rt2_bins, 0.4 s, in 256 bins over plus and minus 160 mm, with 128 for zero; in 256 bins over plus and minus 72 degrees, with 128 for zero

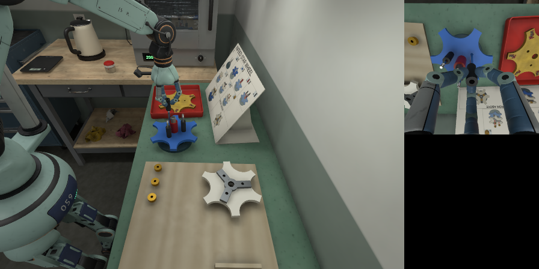R 417 299 177, 0 0 -100, 45 89 0, 14, tips 0 -14 146, 13 8 147, -14 8 146. Base. Camera 539 -347 631, 2 72 -70, 100 0 3

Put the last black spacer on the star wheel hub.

0 128 128 119 128 128 128 255 128 128 128 128 128 128 128 128 128 128 128 128
